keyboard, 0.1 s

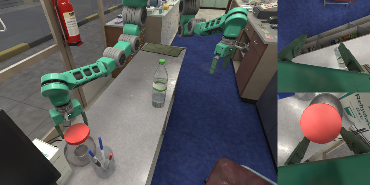R -293 561 439, 1 100 1, -79 2 -62, 97. L 427 425 732, 0 100 0, -82 0 -57, 104. Base. Camera 729, -1 63 78, 100 1 0

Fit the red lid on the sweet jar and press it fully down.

R> a1 f1 s4 x9
